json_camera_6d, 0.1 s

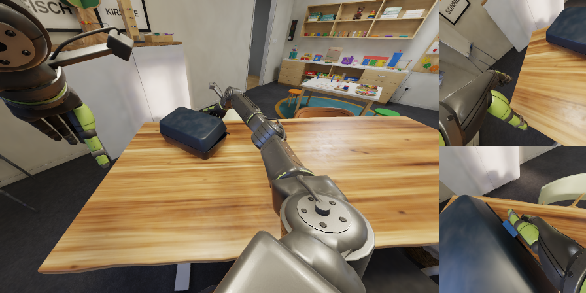R -73 -130 811, -61 75 25, -2 -32 95, 0, tips 64 96 79, 23 81 105, 5 84 111, -13 78 106, -31 69 91. L -250 2 294, 0 79 61, 72 43 -55, 96, tips 15 12 123, 21 -106 124, 4 -106 125, -13 -107 122, -28 -104 102. Camera 493, 0 -79 -62
{"right": {"position": [-0.073, -0.130, 0.811], "rotation": [-0.790, -0.576, -0.210, -0.016, -0.323, 0.946], "gripper": 0.000, "thumb": [0.064, 0.096, 0.079], "index": [0.023, 0.081, 0.105], "middle": [0.005, 0.084, 0.111], "ring": [-0.013, 0.078, 0.106], "little": [-0.031, 0.069, 0.091]}, "left": {"position": [-0.250, 0.002, 0.294], "rotation": [0.695, -0.442, 0.568, 0.719, 0.425, -0.549], "gripper": 0.096, "thumb": [0.015, 0.012, 0.123], "index": [0.021, -0.106, 0.124], "middle": [0.004, -0.106, 0.125], "ring": [-0.013, -0.107, 0.122], "little": [-0.028, -0.104, 0.102]}}

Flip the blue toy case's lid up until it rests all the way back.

{"right": {"position": [-0.082, -0.156, 0.778], "rotation": [-0.793, -0.575, -0.200, -0.006, -0.321, 0.947], "gripper": 0.000, "thumb": [0.064, 0.096, 0.079], "index": [0.024, 0.080, 0.104], "middle": [0.005, 0.084, 0.111], "ring": [-0.013, 0.079, 0.106], "little": [-0.031, 0.069, 0.091]}, "left": {"position": [-0.250, 0.002, 0.294], "rotation": [0.695, -0.442, 0.567, 0.719, 0.426, -0.549], "gripper": 0.096, "thumb": [0.015, 0.012, 0.123], "index": [0.021, -0.106, 0.124], "middle": [0.004, -0.106, 0.125], "ring": [-0.013, -0.107, 0.122], "little": [-0.028, -0.104, 0.102]}}
